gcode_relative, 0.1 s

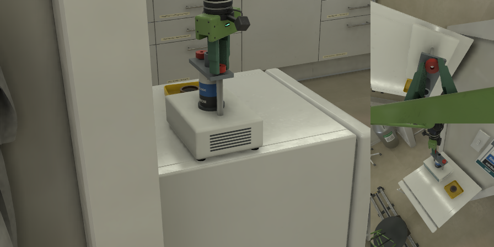R 1004 -39 190, 0 0 -100, 95 32 0, 27. Base. Camera 1713 962 627, -47 -78 -42, -84 54 -4

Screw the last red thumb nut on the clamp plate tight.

G91 G1 X0.0 Y0.0 Z0.0 A0.0 B0.0 C-8.9 S16.8
